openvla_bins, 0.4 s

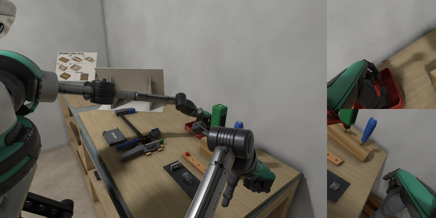R 197 209 478, -1 91 40, 84 -21 49, 71, tips 15 -12 123, 15 105 124, 7 43 75, -9 40 66, -21 39 59. L 208 105 944, 19 88 43, -82 38 -42, 9, tips 19 -29 107, 18 -63 108, 7 -44 65, -10 -42 58, -22 -41 52. Base. Camera 508, 0 -92 -40

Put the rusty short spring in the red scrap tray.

128 128 128 128 128 128 188 128 128 128 128 128 128 128 128 128 128 128 128 128 128 128 128 138 131 128 128 128 0 128 129 128 128 128 128 128 128 130 128 128 129 129 129 129 128 128 128
